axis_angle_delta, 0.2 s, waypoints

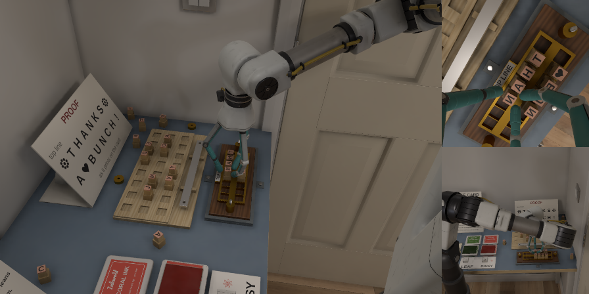R 403 -341 54, 1 0 -100, -90 -43 -1, 23, tips 0 -27 199, 12 7 199, -12 7 199. Base. Camera 117 277 691, 35 -68 -64, -87 -49 5

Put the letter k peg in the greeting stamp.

position: 0.5 0.0 3.1; rotation: -0.05 0.01 -1.00 9.5; gripper: 2.3; thumb: 0.0 0.0 0.0; index: 0.0 0.0 0.0; middle: 0.0 0.0 0.0
base: 0.0 0.0 0.0
